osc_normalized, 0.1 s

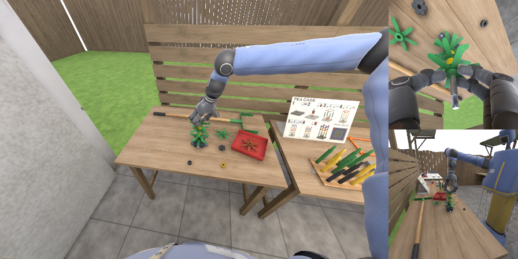R 721 -20 200, 18 25 -95, -59 80 10, 20, tips 0 -26 158, 15 18 160, -15 15 161. Base. Head 1 43. Camera 139 -3 688, 73 2 -69, 2 -100 0

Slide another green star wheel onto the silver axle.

[0.000, 0.000, 0.000, 0.000, 0.000, 0.000, 0.63, 0.000, -0.010, -0.001, 0.000, 0.009, -0.001, 0.000, 0.010, 0.000, 0.000, 0.000, 0.000, 0.000, 0.000]
